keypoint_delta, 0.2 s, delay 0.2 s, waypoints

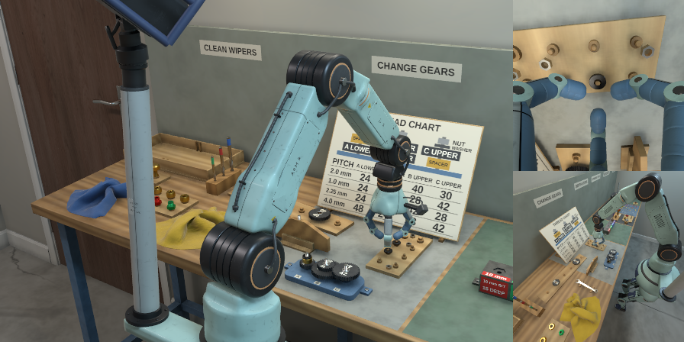R 277 816 1358, 0 100 -1, -96 -1 -30, 29, tips 0 -23 133, 19 11 133, -20 11 133. Base. Camera 863, -3 40 91, 100 7 0

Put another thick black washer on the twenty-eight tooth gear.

R500525500496499500505499503t500500500i500500500m500500500 B499500500
